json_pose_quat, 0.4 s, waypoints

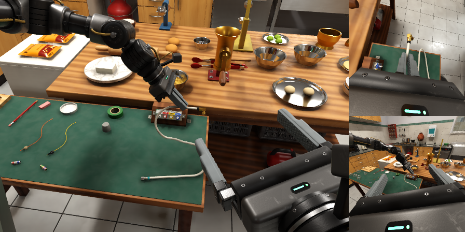R 415 -134 449, 35 93 -7, 92 -33 20, 110. L 606 220 184, 45 -49 -74, -74 -68 0, 6. Camera 193 -265 683, 47 60 -65, 80 -60 2
{"right": {"position": [0.415, -0.134, 0.449], "rotation": [0.329, -0.556, -0.475, -0.597], "gripper": 0.110}, "left": {"position": [0.606, 0.220, 0.184], "rotation": [0.145, 0.855, -0.375, 0.327], "gripper": 0.006}}

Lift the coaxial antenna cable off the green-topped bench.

{"right": {"position": [0.415, -0.134, 0.489]}, "left": {"position": [0.606, 0.220, 0.224], "rotation": [0.146, 0.853, -0.377, 0.330], "gripper": 0.000}}
